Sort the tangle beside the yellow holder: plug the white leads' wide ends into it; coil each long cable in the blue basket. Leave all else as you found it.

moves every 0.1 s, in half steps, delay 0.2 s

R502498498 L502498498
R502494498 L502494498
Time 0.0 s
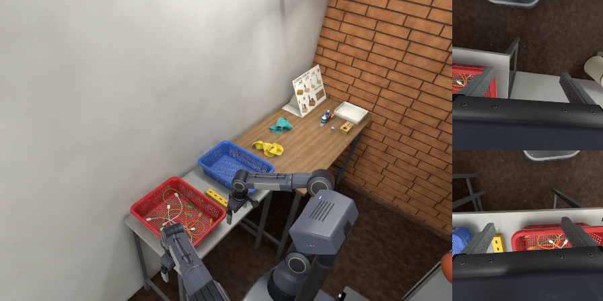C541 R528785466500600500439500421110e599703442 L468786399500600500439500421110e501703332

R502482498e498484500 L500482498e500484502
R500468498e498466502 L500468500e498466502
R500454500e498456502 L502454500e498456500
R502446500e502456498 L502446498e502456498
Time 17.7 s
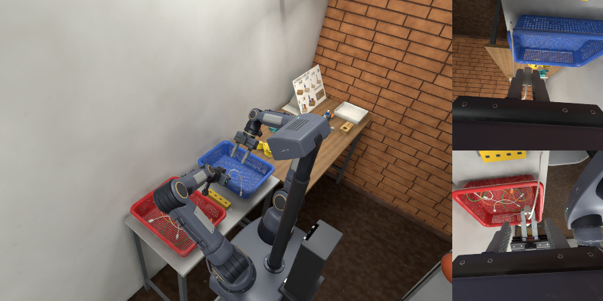C541 R527753523464583457576500435056e599678493 L517772511548567557424500565014e465695414

hold
hold
hold
hold
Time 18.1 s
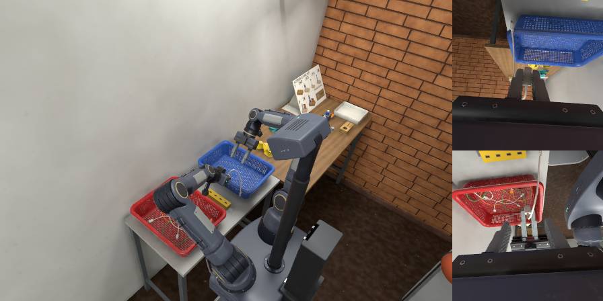C541 R527753523464583457576500435056e599678493 L517772511548567557424500565014e465695414

hold
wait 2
R493512488498500502500
R485528479496500504474
R477542471496500504500
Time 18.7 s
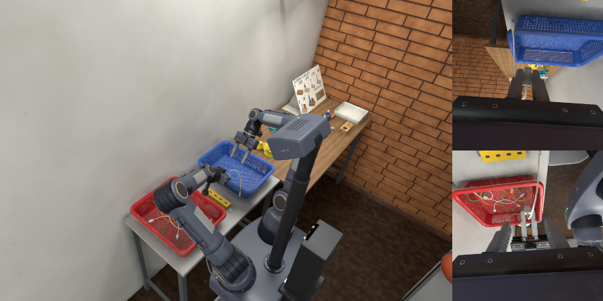C541 R527754522463582457576500435056e598678493 L517772511548567557424500565014e465695414

R472550467496500504500
R474548467
R479542471
R485530479
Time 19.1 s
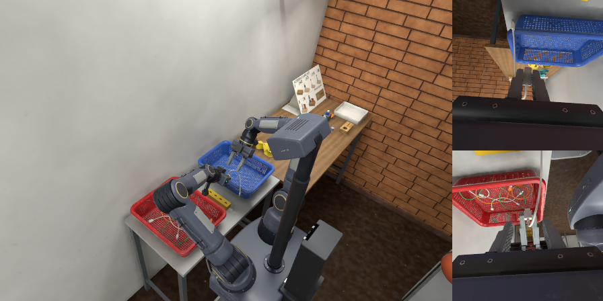C541 R521764516461580454576500435035e595679497 L517772511548567557424500565014e465695414

R491520486
R496510490500500502500
R498506492
R500502496
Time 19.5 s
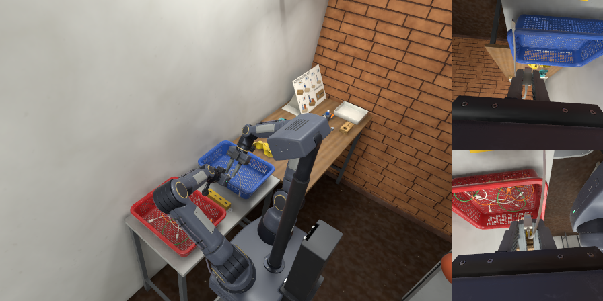C541 R519769513461580454576500435030e593679499 L517772511548567557424500565014e465695414

hold
R500498500500500500470
hold
R502498498
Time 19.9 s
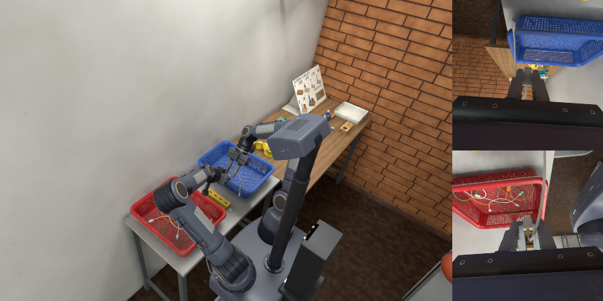C541 R518770513460580454576501435030e593679499 L517772511548567557424500565014e465695414

hold
hold
hold
hold
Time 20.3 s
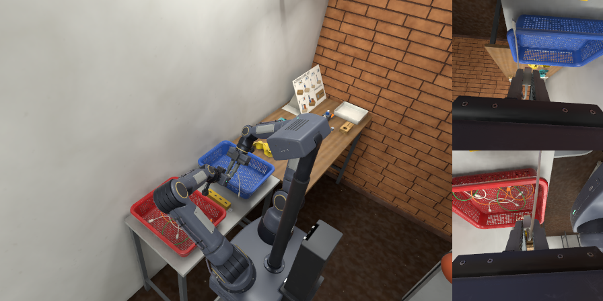C541 R518770513460580454576500435014e593679499 L517772511548567557424500565014e465695414

hold
L500498498500500500516
hold
hold
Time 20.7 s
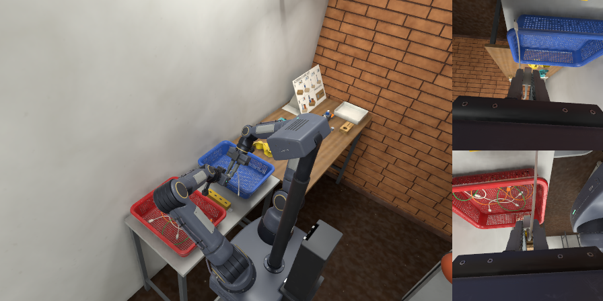C541 R518770513460580454576500435014e593679499 L517772511548567557424500565014e465695414

hold
hold
hold
L498494492
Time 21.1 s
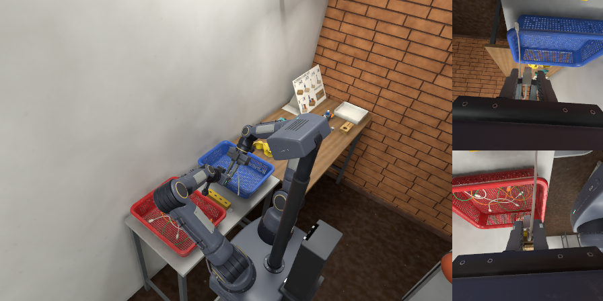C541 R518770513460580454576500435014e593679499 L517772511548567557424500565030e465695414

R500502498 L491486484
R500514498502500498500 L477478475498502502497
R502536498508500494500 L454474466496502508500
R502562498512500489500 L428486463491504520500
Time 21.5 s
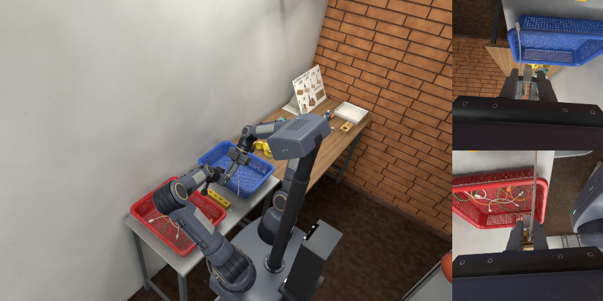C541 R518771513461580455576500435014e593680500 L515769509548568556424500565030e465693410

R502584498515500487500 L403516470484510535500
R500598502517500485500 L381540478476514543500
R500602502517500485500 L369550478470516549500
R502596504517500487500 L367552478468518552500
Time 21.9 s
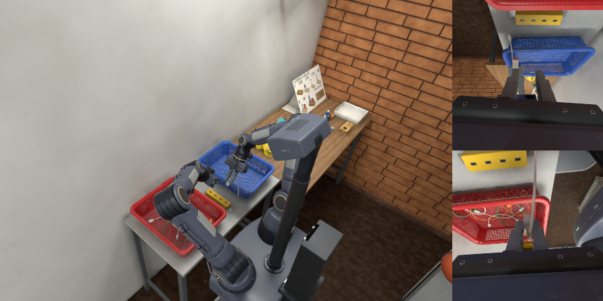C541 R519789513469588463576500435014e585682507 L494772502534583545430490571027e468690406

R502590508514500489500 L369550478468518550500
R501582512510500494500 L369548478466518548500
R499572518 L369546478464520546500
R501558518 L369544478464520544500
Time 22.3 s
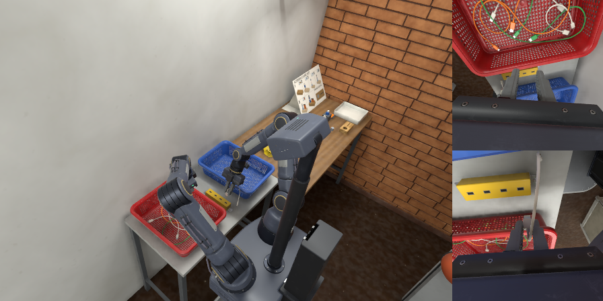C541 R518809515476593472576500436014e573689516 L464783498505598520445486582027e469692416

R501544514 L365544476462520544500
R500526510 L381538480464518538500
L415528486473514529500
L453514490485508517500
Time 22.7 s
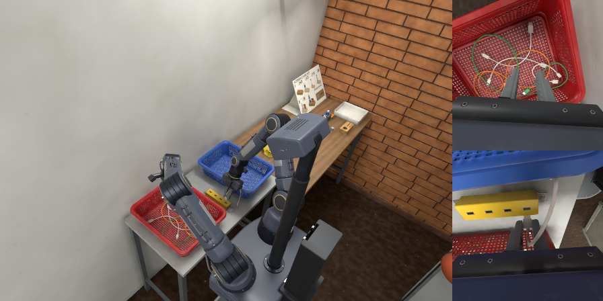C541 R518820519476593472576500435014e568696523 L436792494476597494461496592027e468700429

L480506495492504508500
L496502498
R500500498
hold
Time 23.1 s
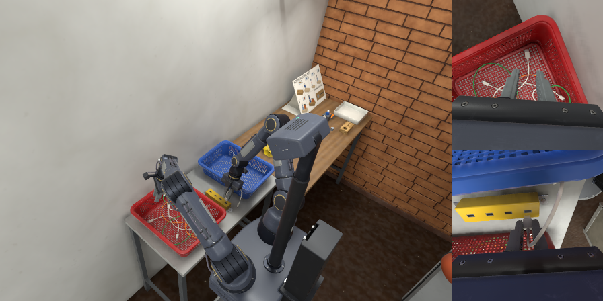C541 R518820519476593473576500435014e568696523 L430794493468594488465500594027e468703433

hold
hold
hold
L502498500
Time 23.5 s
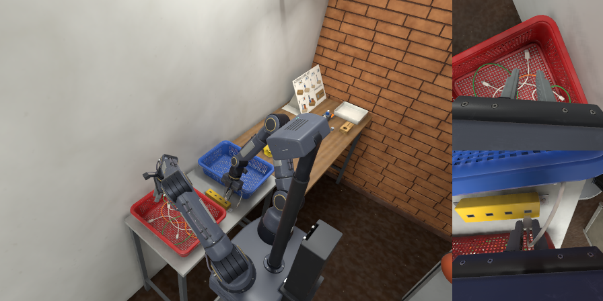C541 R518820519476593473576500435014e568696524 L430794493468594488465500593027e468703433

hold
hold
hold
R502502498500500498500 L496516494
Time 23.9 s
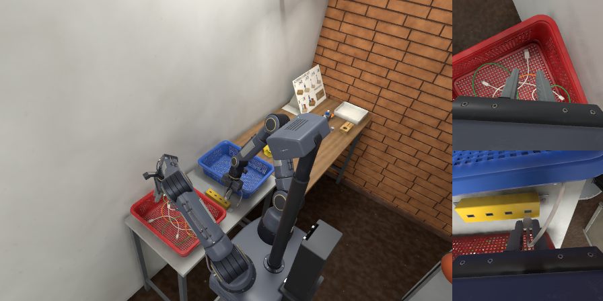C541 R518820519476593472576500435014e568696524 L430794493468594488465500593027e468703433

R502506496 L492538492500498500500
R500510496 L484564491500496500500
R502512498500502500500 L477582489500496500500
R502510498 L475590487500496502500
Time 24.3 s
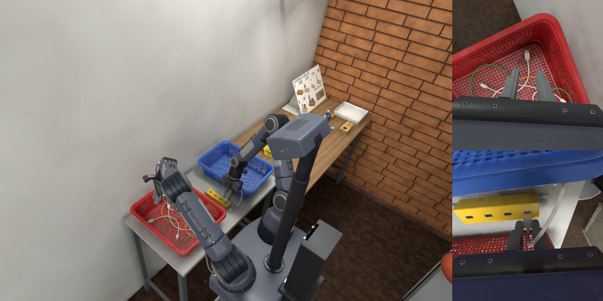C541 R518821518477593472576500435014e567697524 L428802492468594487463500593027e466707435

R502508498 L477586489502496502500
R500508498 L483568489502496500500
R500508498 L490546492
R502508498 L494522496500498500500
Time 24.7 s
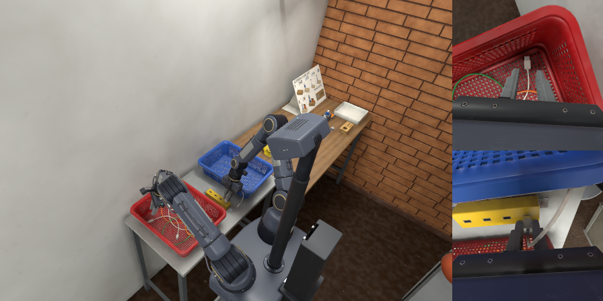C541 R518823518477593472576499435014e566699526 L423821490469594486460500592027e462717440

R502508498 L498506498
hold
hold
R500508498
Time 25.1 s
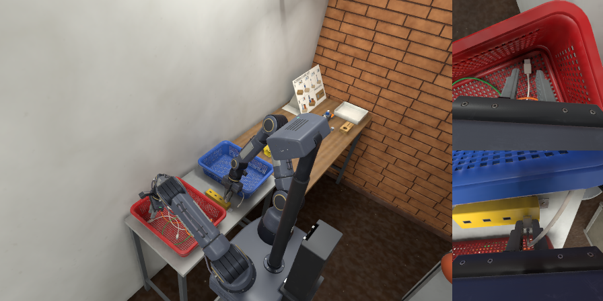C541 R518824518476593472576500435014e567699526 L422824490469594486459500591027e461719440

hold
hold
hold
R502510498 L498510498500500504500
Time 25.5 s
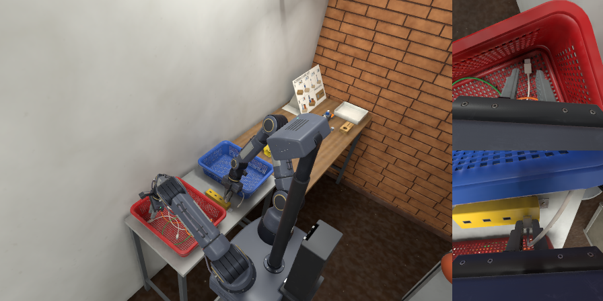C541 R518824518477593472576500435014e566699526 L422824490469594486459500591027e461719440

R502512498 L494522496498500506500
R502516498 L490536494494500508500e497532518
R502520498 L484544493494500510500
R502520496 L486538493496500508500
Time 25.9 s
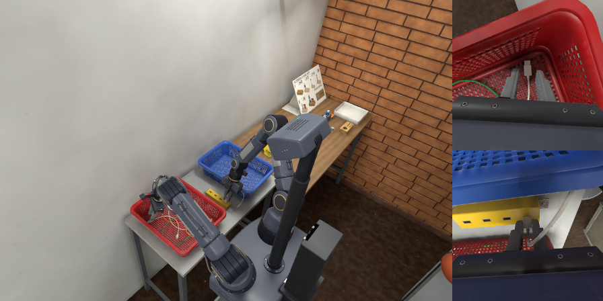C541 R518824518476593472576500435014e567699526 L421828489465592484459500591027e461723443

R502522496502500498500 L492522496
R502522496 L498512498500500502500
L498506496
L498500498
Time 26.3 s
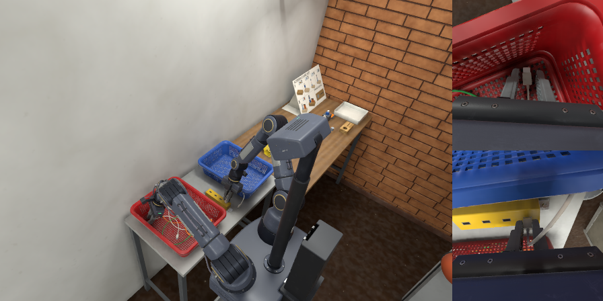C541 R518825518476593472576500435014e566700527 L419835488462591483459500591027e461727446

hold
hold
L502498498500500500473
hold
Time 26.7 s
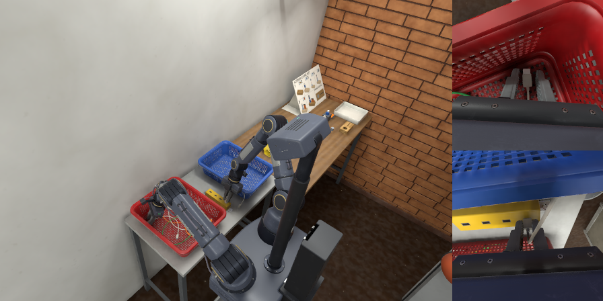C541 R518825518476593472576500435014e566700527 L418835488461591483459500591027e461728446

L500498500
hold
hold
hold
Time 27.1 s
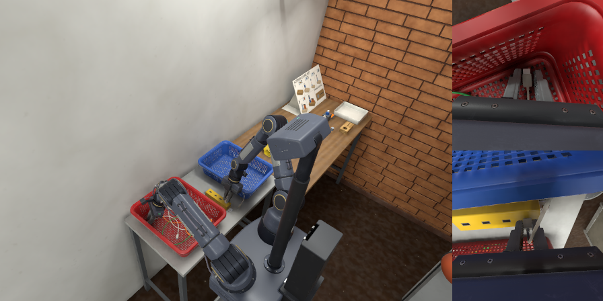C541 R518825518476593472576500435014e566700527 L418835488461591483459500591015e461728446

hold
hold
R502508498
R502500498502500498510
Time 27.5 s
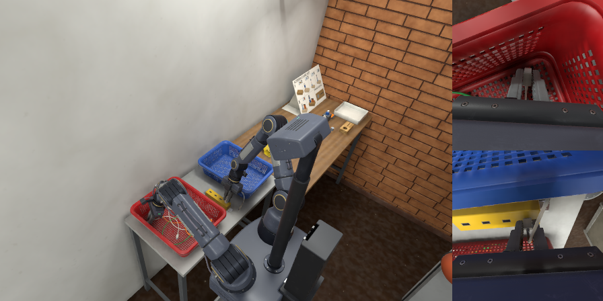C541 R518825518476593472576500435014e566700527 L418835488461591483459500591014e461728446

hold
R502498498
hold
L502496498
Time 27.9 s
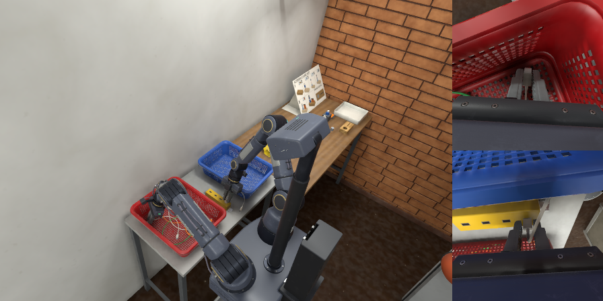C541 R518825518477593473576500435024e566700527 L418835488461591483459500591014e461727446

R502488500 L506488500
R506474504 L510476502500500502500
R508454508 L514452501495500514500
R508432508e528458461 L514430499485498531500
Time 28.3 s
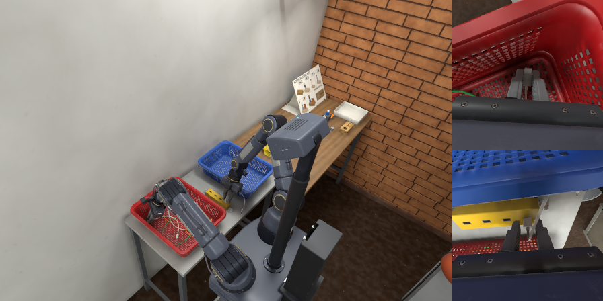C541 R519823519477594473576500435024e567698525 L419833489461590483459500591014e462725445

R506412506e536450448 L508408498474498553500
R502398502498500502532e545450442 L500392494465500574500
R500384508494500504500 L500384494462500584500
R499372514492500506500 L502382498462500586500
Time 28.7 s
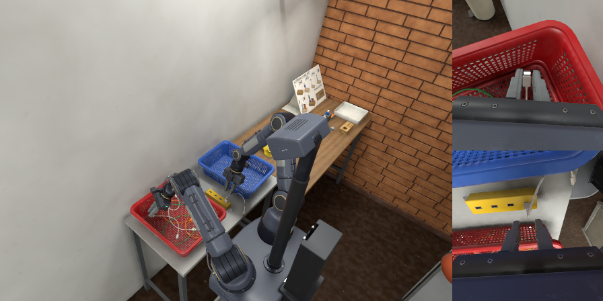C541 R520804521476593473576500435024e576687514 L421814488431566469459500591005e480719455

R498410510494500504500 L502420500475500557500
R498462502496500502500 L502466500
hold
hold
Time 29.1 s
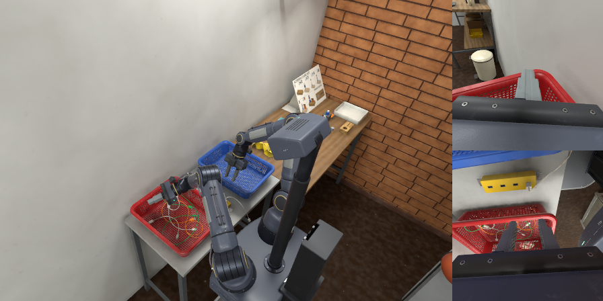C541 R520786523473591469576500435050e585682506 L421797488412526460459500591000e494723464

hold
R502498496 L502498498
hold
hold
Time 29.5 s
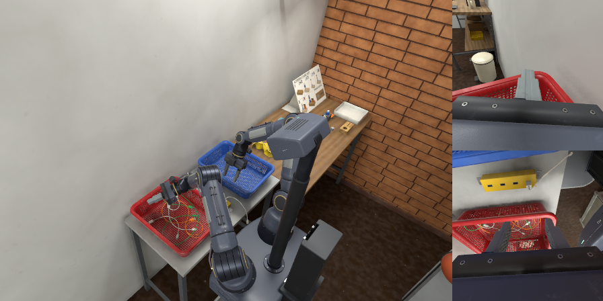C541 R520786523473591469576500435056e585682506 L421797489412526460459500591000e495723464

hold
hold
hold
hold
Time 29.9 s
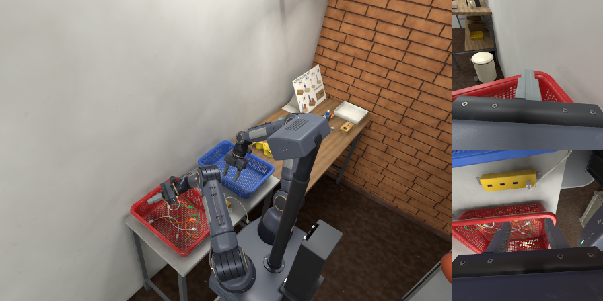C541 R520786523473591469576500435056e585682506 L421797489412526460459500591000e495723464

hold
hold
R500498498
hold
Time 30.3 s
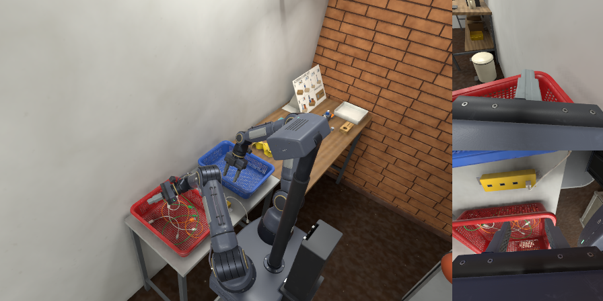C541 R520786523473591469576500435056e585682506 L421797489412526460459500591000e495723464

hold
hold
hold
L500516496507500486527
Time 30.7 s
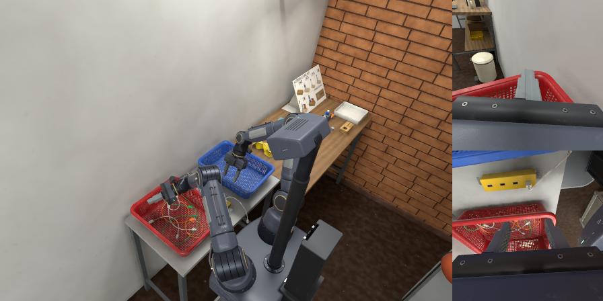C541 R520786523473591469576500435056e585682506 L421797489412526460459500591000e495723464

L500536496517498469500
L498560494528494449500
L502578496537494430500
L506584498540492422500
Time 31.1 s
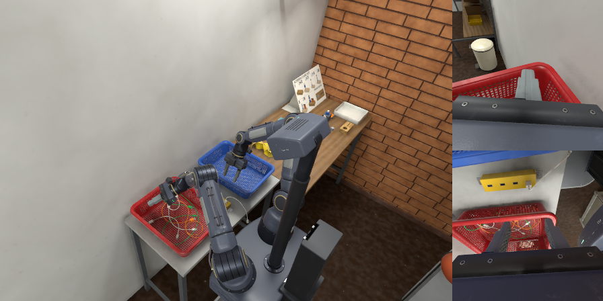C541 R520786523473591469576500435056e585682506 L421805488422550463457499590000e487719459

L508578500541492424500
L508558502531494440500
L506538502522494459500
L504518502511496477500
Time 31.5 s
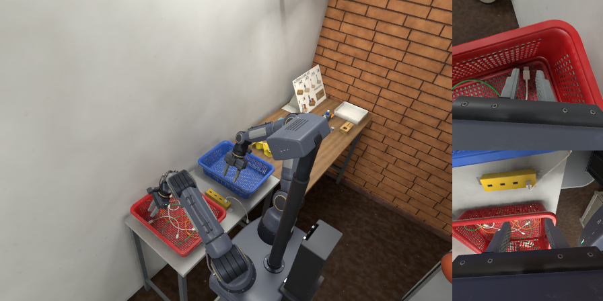C541 R520786523473591469576500435056e585682506 L422821488461590479451499587027e466718444

L502506498504500492500
hold
hold
hold
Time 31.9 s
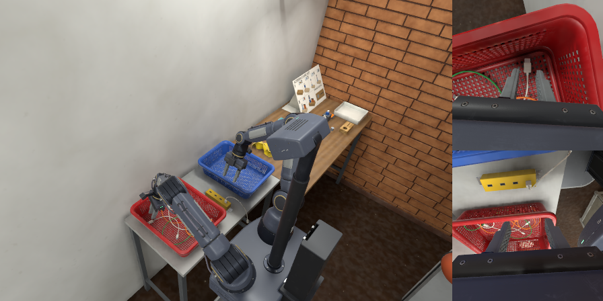C541 R520786523473591469576500435056e585682506 L423824489470594483450500587027e462719441

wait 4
L498510494
L492522492500502500500
L488536491500504500500
L486544491500506500500
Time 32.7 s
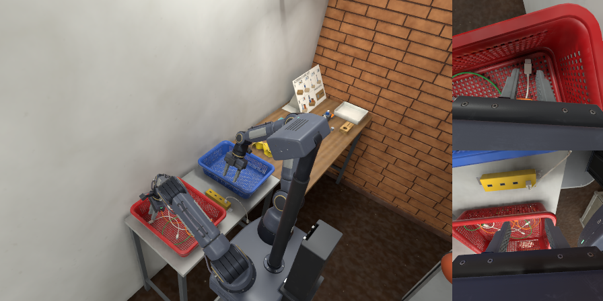C541 R520786523473591469576500435056e585682506 L422826488470594483451500587027e461721442

L488538493
L490526492500502500500
L496514494
L498506496
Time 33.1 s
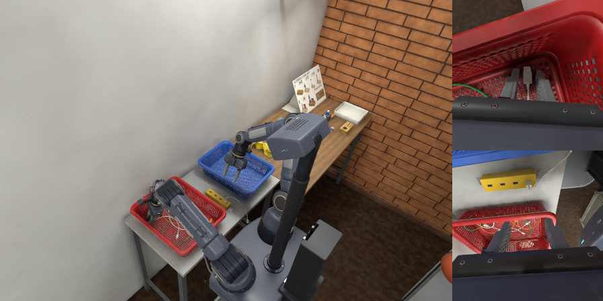C541 R520786523473591469576500435056e585682506 L419835487470594484453500588027e459726443

L500502498
hold
hold
L502498498500500500473
hold
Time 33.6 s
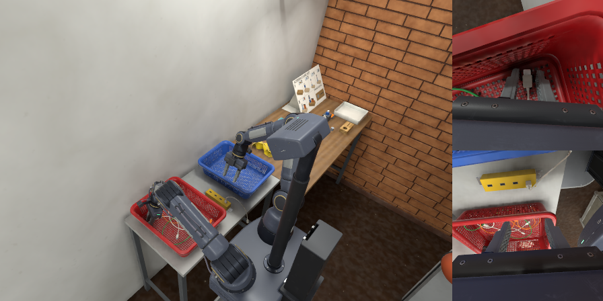C541 R520786523473591469576500435056e585682506 L419836487470594484453500588027e458727443

hold
hold
hold
hold
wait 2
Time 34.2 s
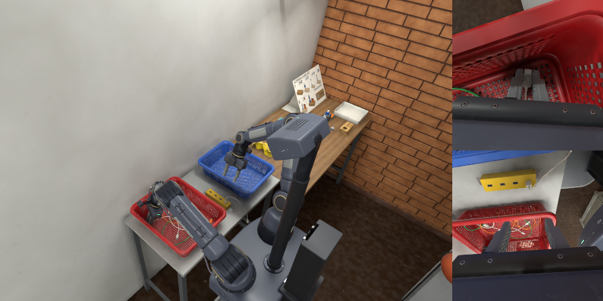C541 R520786523473591469576500435056e585682506 L419835487470594484453500588014e458727443

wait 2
L504488500
L508474504500500502500
L512448503495500514500
L512426501485500529500
L508410498472500549500
